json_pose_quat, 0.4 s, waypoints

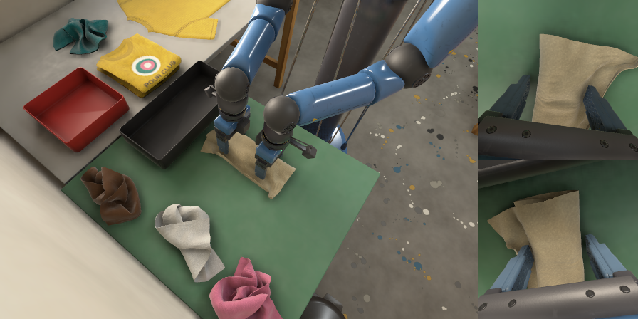R 424 -112 816, 0 1 -100, -100 0 0, 78. L 425 18 816, 0 0 -100, 100 0 0, 80. Base. Camera 763 158 1503, -38 -28 -88, -60 80 1
{"right": {"position": [0.424, -0.112, 0.816], "rotation": [0.003, -0.707, 0.707, 0.001], "gripper": 0.078}, "left": {"position": [0.425, 0.018, 0.816], "rotation": [0.002, 0.706, 0.708, 0.000], "gripper": 0.080}, "base": [0.000, 0.000, 0.000]}

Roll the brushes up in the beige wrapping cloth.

{"right": {"position": [0.424, -0.112, 0.817], "gripper": 0.072}, "left": {"position": [0.427, 0.019, 0.818], "rotation": [0.002, 0.706, 0.708, -0.002], "gripper": 0.074}, "base": [-0.001, 0.000, 0.000]}
